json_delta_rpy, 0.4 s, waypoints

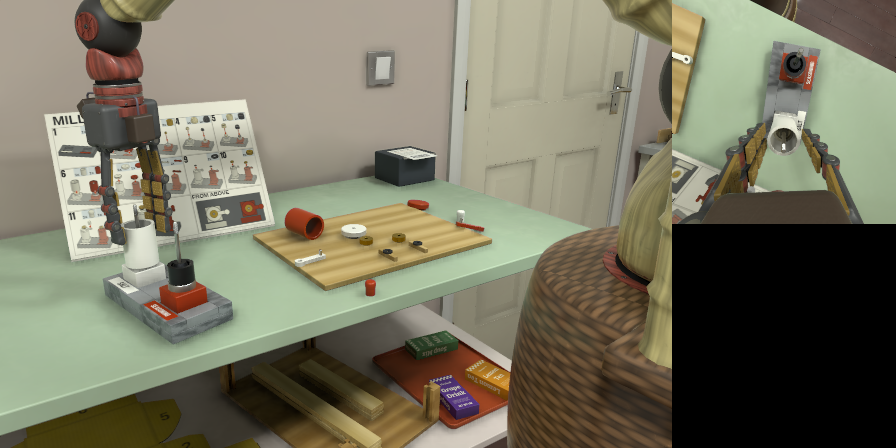R 641 389 979, 0 0 -100, -35 94 0, 58. Camera -176 615 1253, 77 -55 -33, -59 -81 -2

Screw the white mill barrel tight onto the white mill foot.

{"arm": {"position": {"x": 0.0, "y": 0.1, "z": -0.1}, "rotation": {"roll": 0.0, "pitch": 0.0, "yaw": -0.1}, "grip": 0.34}}
